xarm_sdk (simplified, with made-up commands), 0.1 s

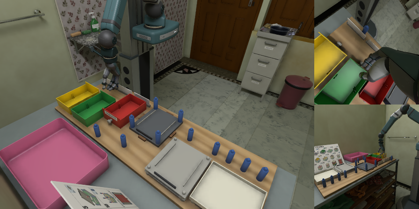R 164 -523 962, -2 -60 -80, 3 80 -60, 18, tips 16 30 124, 24 63 125, 6 63 125. Base. Camera 825 -1010 1486, -46 63 -63, 80 60 2
arm.set_servo_cartesian([164.5, -523.3, 961.7, -142.9, 0.0, 178.1])
arm.set_gripper_position(155)
arm.move_thumb(15.5, 30.4, 124.5)
arm.move_index(23.8, 63.0, 125.0)
arm.move_middle(6.3, 62.9, 125.1)
base.move(0.0, 0.0, 0.0)

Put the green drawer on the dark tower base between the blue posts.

arm.set_servo_cartesian([164.5, -523.4, 952.6, -142.9, 0.0, 178.0])
arm.set_gripper_position(158)
arm.move_thumb(15.6, 30.3, 124.6)
arm.move_index(23.5, 62.7, 124.8)
arm.move_middle(5.6, 62.8, 124.8)
base.move(-0.1, 0.0, 0.0)
